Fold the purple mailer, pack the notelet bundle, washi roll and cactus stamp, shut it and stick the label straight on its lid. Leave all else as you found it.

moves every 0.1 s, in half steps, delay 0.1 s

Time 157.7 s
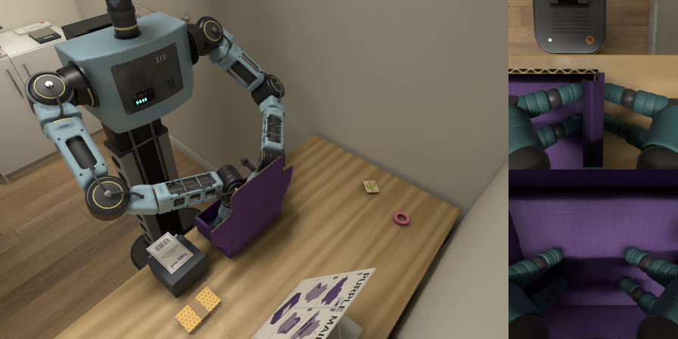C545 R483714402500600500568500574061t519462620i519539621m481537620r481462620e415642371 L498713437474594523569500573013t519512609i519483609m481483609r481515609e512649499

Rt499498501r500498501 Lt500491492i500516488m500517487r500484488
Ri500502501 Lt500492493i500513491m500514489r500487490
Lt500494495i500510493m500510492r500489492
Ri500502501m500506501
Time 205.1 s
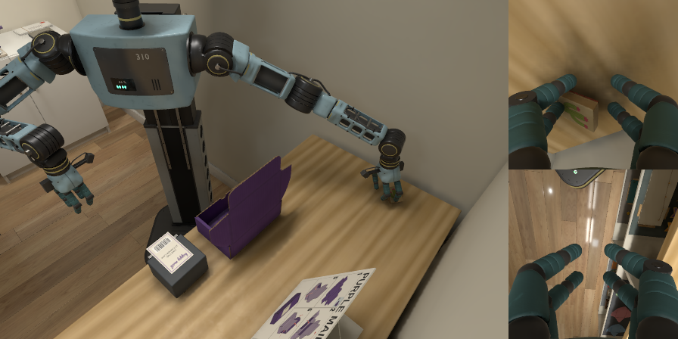C545 R375676397500600500580500440024t518480631i519520631m481520631r481480631e308627433 L614711437518598500485502599032t519525630i519477630m481457630r481523630e537632466

Li500491502m500517501r500509502
Lm500519501
Lt500503500m500521500
Lm500523499
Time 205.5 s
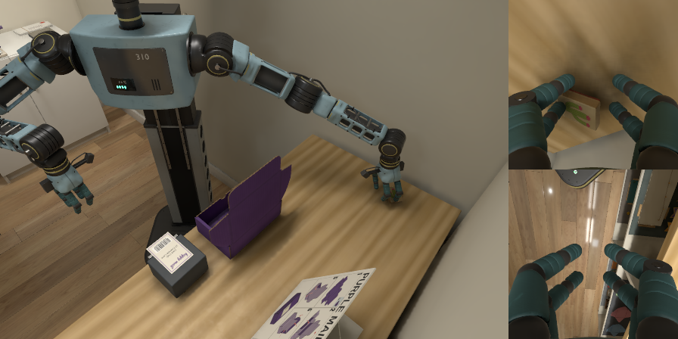C545 R375676397500600500580500440024t518480631i519520631m481520631r481480631e308627433 L614710437519598500485503599041t519529631i519472631m481459631r481528631e537632466

Lm500525499
Lm500526498
Lm500527497
Lm500528496
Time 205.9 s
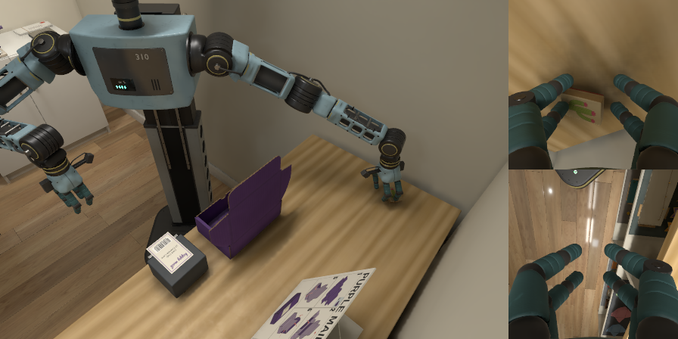C545 R375676397500600500580500440024t518480631i519520631m481520631r481480631e308627433 L614710437519598499486503599043t519530631i519471631m481463632r481529631e537632466

Lm500526496
Lt500502500i500498500m500517497r500502500
L494506510t500504500i500496500m500510499r500504500
L494492510t500501500i500498500r500502500
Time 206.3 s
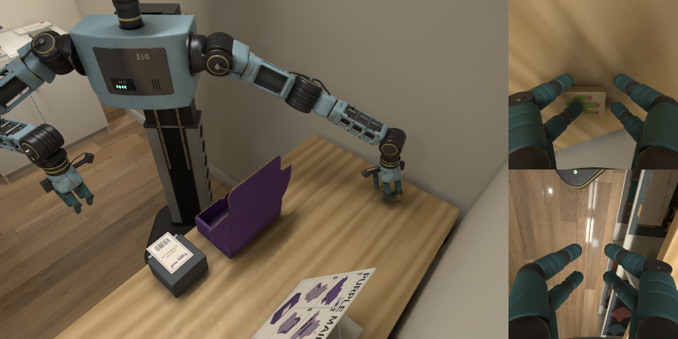C545 R375676397500600500580500440024t518480631i519520631m481520631r481480631e308627433 L614710437519598500485503599044t519530631i519470631m481480629r481530631e537632466

L494472510t500512500i500488500m500490503r500512500
L498448506t500514500i500486500m500480504r500514500
L499434502m500474502
L499434502m500480500
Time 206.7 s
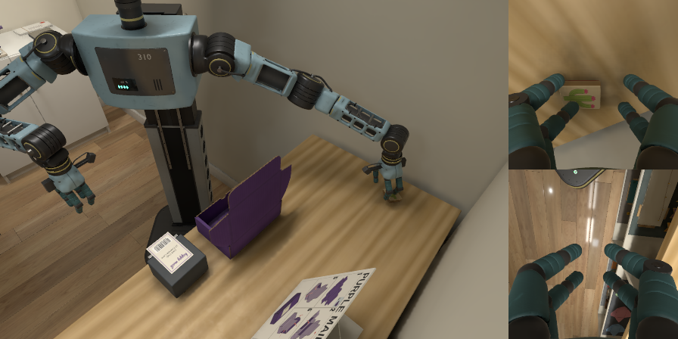C545 R376676397500600500580500441024t518480631i519520631m481520631r481480631e308627433 L614706438517598502485501599068t519543631i519459631m481471632r481541631e538631470

L499452502m500487499
Lr500502500
L500488503i500499500
hold
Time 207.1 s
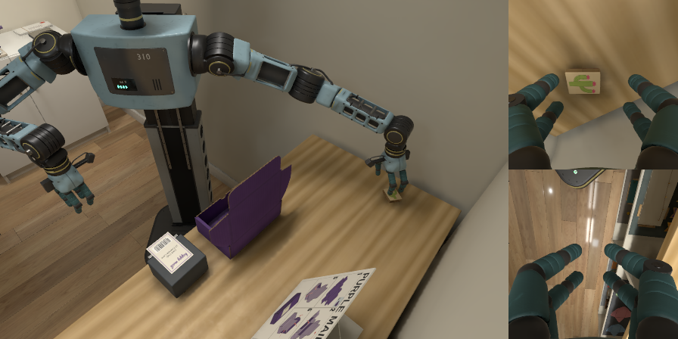C545 R376676397500600500580500440024t518480631i519520631m481520631r481480631e308627433 L614698438517598502485500599075t519546631i519455631m481455631r481545631e539628474

hold
hold
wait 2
L496498502
L495496503
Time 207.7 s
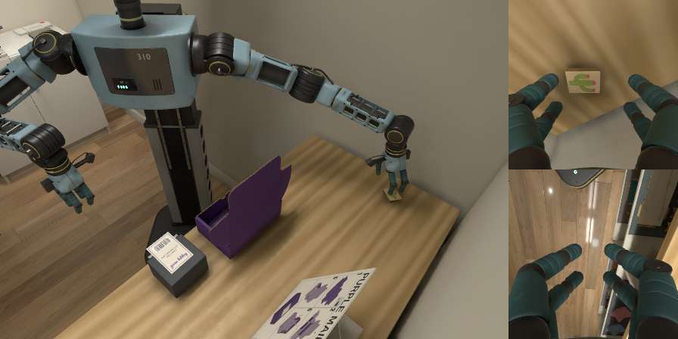C545 R376676397500600500580500440024t518480631i519520631m481520631r481480631e308627433 L614698438517599502485500599075t519546631i519454631m481454631r481546631e539628474

hold
hold
L497498503
hold
hold
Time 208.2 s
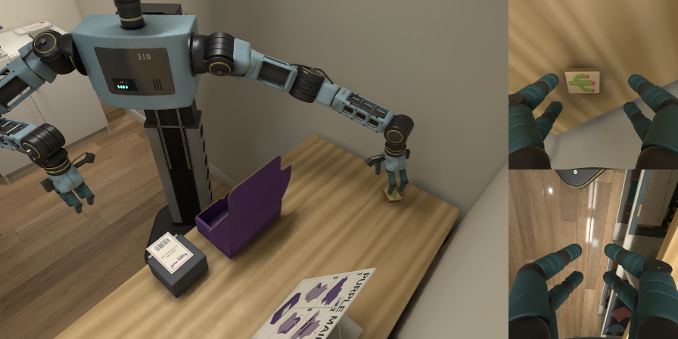C545 R376676397500600500580500440024t518480631i519520631m481520631r481480631e308627433 L614698438517599502485500599075t519546631i519454631m481454631r481546631e539628474

hold
L496498499 B499501500
L493498496 B497502500
L488498493 B495504499
L486498491 B493506499
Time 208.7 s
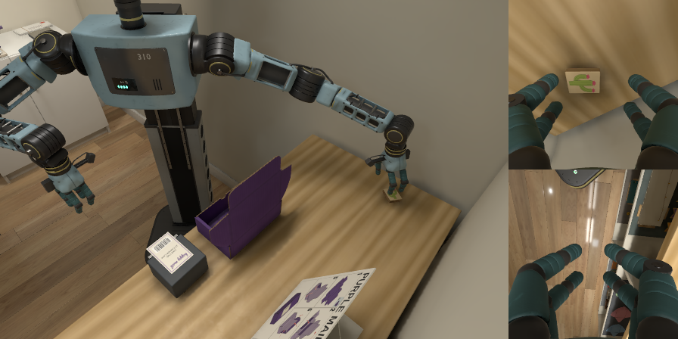C545 R376676397500600500580500440024t518480631i519520631m481520631r481480631e309627434 L614698438517598502485500599075t519546631i519454631m481454631r481546631e540628475

L482498487 B491507499
L480500483 B490508499
L476498479 B489509499
L474498478500498500500 B488509498
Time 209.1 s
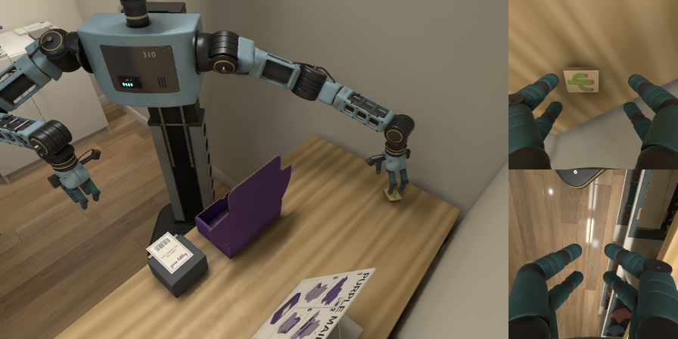C545 R379676401500600500580500440024t518480631i519520631m481520631r481480631e311627438 L614698439517598502485500599075t519546631i519454631m481454631r481546631e542629479

L474498478 B488510498
L471498478e500498506 B488510498
L472498477 B488510499
L474498478 B489509499
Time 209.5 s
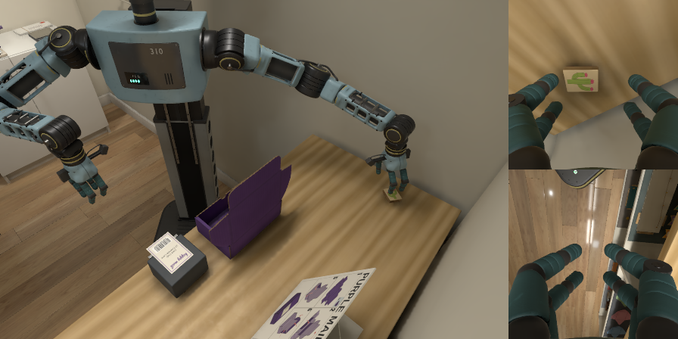C545 R382676406500600500580500440024t518480631i519520631m481520631r481480631e315627443 L614698439517598503484500599075t519546631i519454631m481454631r481546631e546629484

L476496479 B490508499
L477498481 B491507499
L480496483 B492507499
L485498487 B493506499
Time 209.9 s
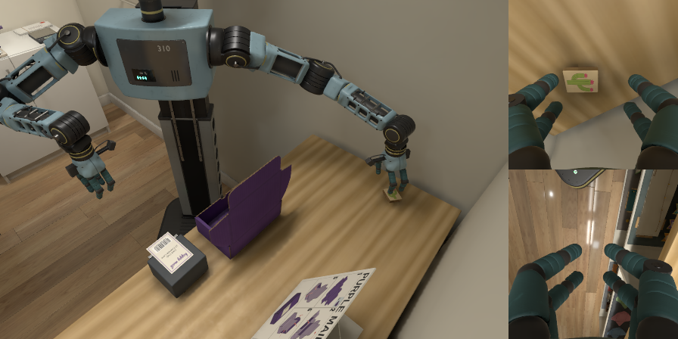C545 R386676411500600500580500440024t518480631i519520631m481520631r481480631e319627448 L614698439517598503485500599075t519546631i519454631m481454631r481546631e550629489

L489498491 B495504499
L491498495
hold
hold
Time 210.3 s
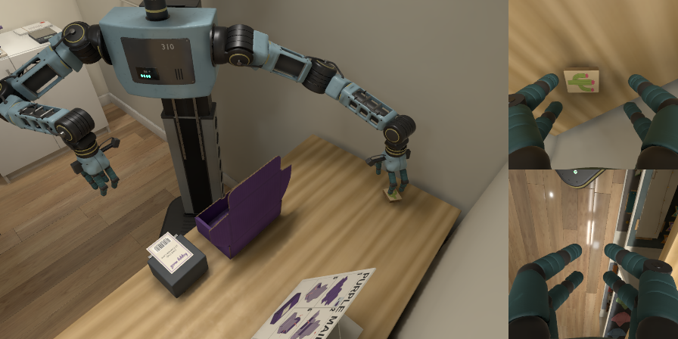C545 R388676413500600500580500439024t518480631i519520631m481520631r481480631e321627450 L614698439517598502485500599075t519546631i519454631m481454631r481546631e551630491

hold
hold
hold
L514508493499498502500t500498500i500503500m500503500r500497500
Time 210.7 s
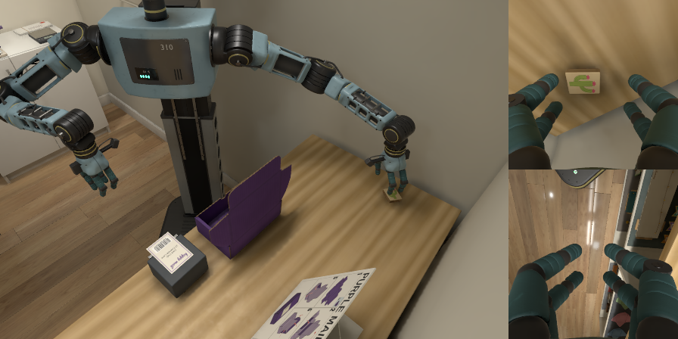C545 R387676413500600500580500439024t518480631i519520631m481520631r481480631e321627450 L614698438517598503485500599075t519546631i519454631m481454631r481546631e551630491

L527520486500496503500t500494500i500509500m500508500r500492500
L534536481t500498500i500503500m500503500r500497500
L531548485t500499500
L521552491t500501500i500497500
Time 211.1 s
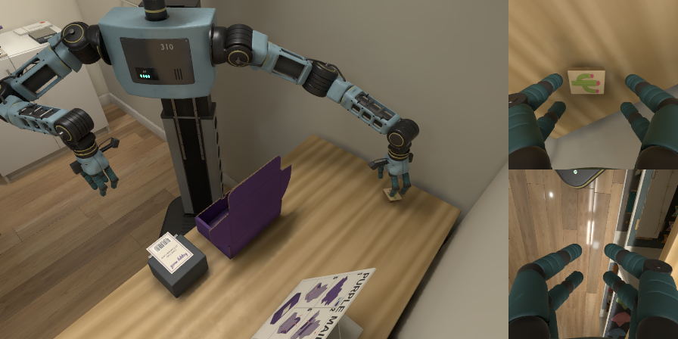C545 R387676413500600500580500439024t518480631i519520631m481520631r481480631e321627450 L617701436515599503484500599066t519542631i519459631m481459631r481541631e552629483

L510550498498500499500i500498500
L502540501
L499528502
L497516500
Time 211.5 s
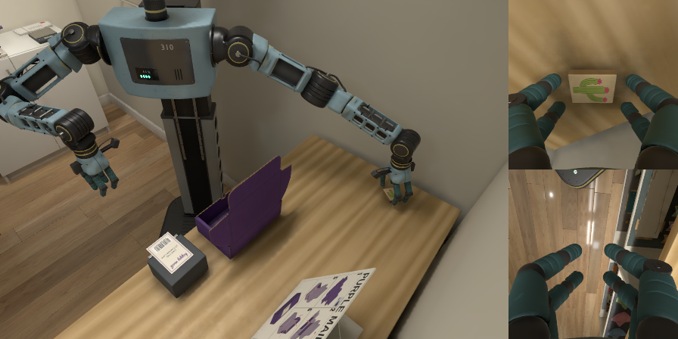C545 R388676413500600500580500439024t518480631i519520631m481520631r481480631e321627450 L620709435515599503483500599069t519543631i519457631m481458631r481542631e550631473

L497508500
hold
Lt500494500i500505500m500505500r500495500
Lt500488500i500512500m500511500r500489500
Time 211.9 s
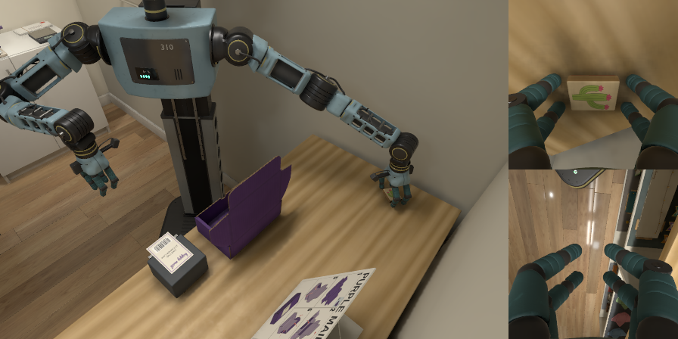C545 R387676413500600500580500439024t518480631i519520631m481520631r481480631e321627450 L620712435515599503483500599070t519543631i519457631m481458631r481542631e549632470

Lt500488500m500511500r500489500
Lt500497500i500504500m500503500r500496500
Lt500493499i500512498m500512498r500488498
Lt500487497i500521495m500521495r500479495
Lt500484497i500524494m500524494r500476494
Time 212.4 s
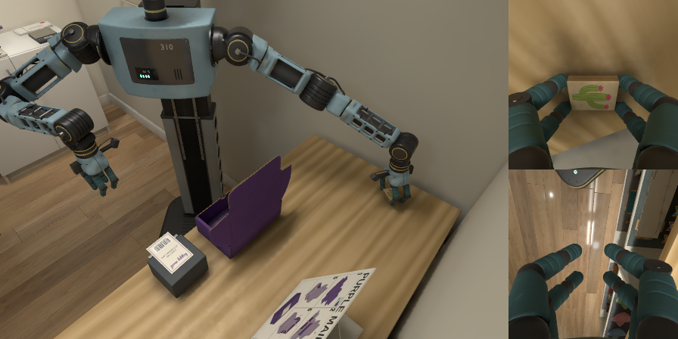C545 R387676413500600500580500439024t518480631i519520631m481520631r481480631e321627450 L620712435515599503483500599051t519533631i519466631m481467631r481533631e549632470

hold
Lt500486497
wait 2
L497488503
L493476502
L482446503
L463420500e519480592
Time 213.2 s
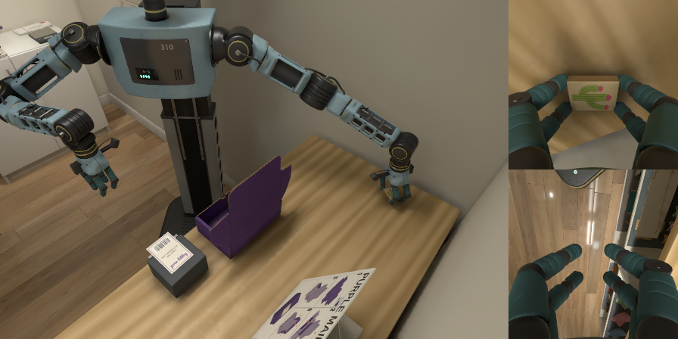C545 R388676413500600500580500439024t518480631i519520631m481520631r481480631e321627450 L620711435516599503483500599049t519532630i519467631m481467631r481533631e549632472

L438412487
L419416469500500503500
L397432439499500504500
L379446411499500507500
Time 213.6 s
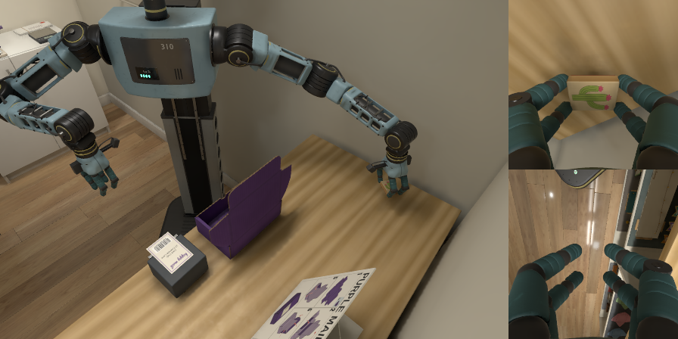C545 R387676413500600500579500439024t518480631i519520631m481520631r481480631e321627450 L612699433516599502483500599049t519532630i519467631m481467631r481533631e552629486

L363458390498502509500
L355466380499502510500
L352474381498502509500
L353480386498500509500
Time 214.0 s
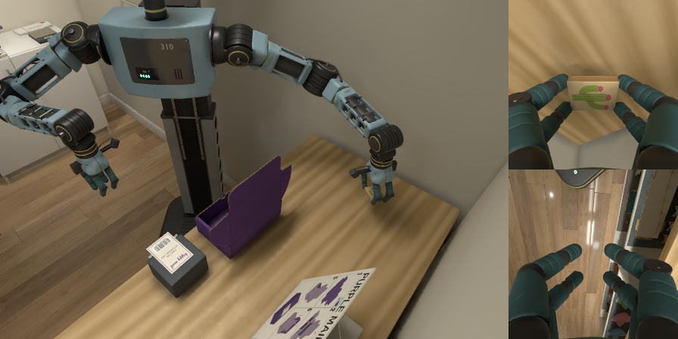C545 R388676413500600500580500439024t518480631i519520631m481520631r481480631e321627450 L592692417513599502484500599049t519532630i519467631m481467631r481533631e552629485

L356484392498500509500
L355488396498500509500
L354490398496500507500
L354490400496500507500
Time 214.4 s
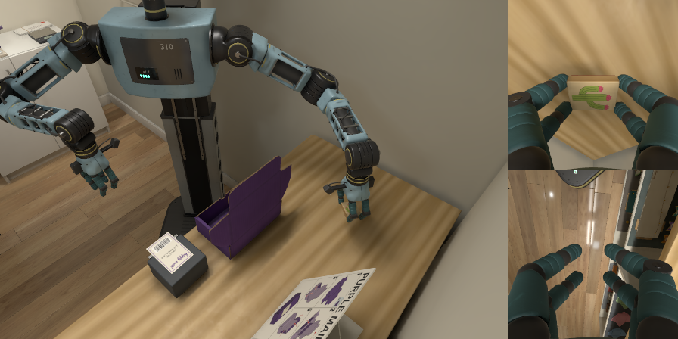C545 R387676413500600500580500439024t518480631i519520631m481520631r481480631e321627450 L569689399509600502484499599049t519532630i519467631m481467631r481533631e549632473

L366490411
L387492426
L423494451497500503500
hold
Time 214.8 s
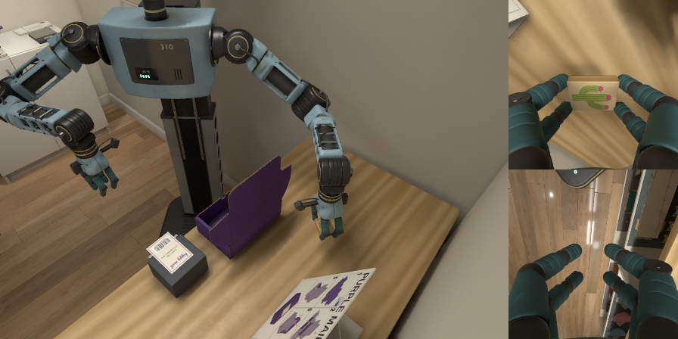C545 R387676413500600500580500439024t518480631i519520631m481520631r481480631e321627450 L547689384506600502483499599049t519532630i519467631m481467631r481533631e542638460

hold
hold
L499498502
hold
